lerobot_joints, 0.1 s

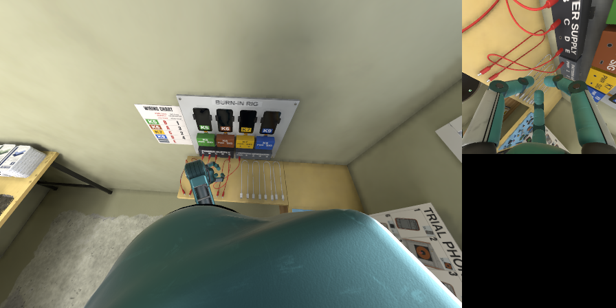R joints 9 1 120 1 -109 79, 412 -145 159, 19 -65 -73, -11 -75 65, 21, tips 0 -19 152, 16 9 152, -16 9 153. Torso joints 774. Base. Head -30 57. Camera 91 -34 855, 47 -27 -84, -49 -87 0
{"j1.pos": 9.5, "j2.pos": 1.3, "j3.pos": 119.9, "j4.pos": 1.2, "j5.pos": -108.7, "j6.pos": 78.9, "grip.pos": 14, "thumb_x.pos": 0.0, "thumb_y.pos": -18.7, "thumb_z.pos": 152.3, "index_x.pos": 16.4, "index_y.pos": 9.5, "index_z.pos": 152.4, "middle_x.pos": -16.3, "middle_y.pos": 9.4, "middle_z.pos": 152.7, "t1.pos": 773.6, "forward.pos": 0.0, "left.pos": 0.0, "turn_left.pos": 0.0, "pan.pos": -29.6, "tilt.pos": 57.3}

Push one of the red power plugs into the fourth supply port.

{"j1.pos": 14.9, "j2.pos": 1.1, "j3.pos": 121.3, "j4.pos": 10.3, "j5.pos": -107.2, "j6.pos": 92.6, "grip.pos": 14, "thumb_x.pos": 0.0, "thumb_y.pos": -18.5, "thumb_z.pos": 152.2, "index_x.pos": 16.5, "index_y.pos": 10.1, "index_z.pos": 152.3, "middle_x.pos": -15.9, "middle_y.pos": 9.8, "middle_z.pos": 152.7, "t1.pos": 773.6, "forward.pos": 0.1, "left.pos": 0.0, "turn_left.pos": 0.0, "pan.pos": -29.5, "tilt.pos": 57.3}
